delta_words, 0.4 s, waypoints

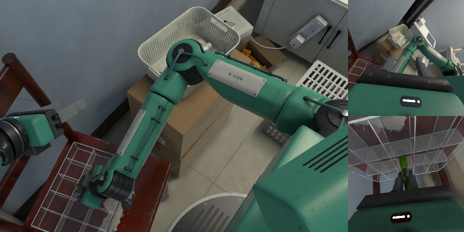R -249 982 256, -62 77 15, -29 -4 -96, 16. L -188 559 306, 46 51 73, 85 -50 -18, 56. Camera 1532, 3 89 46, 100 -3 0

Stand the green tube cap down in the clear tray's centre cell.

R down 9 near 1 close 6 L tipaway 0
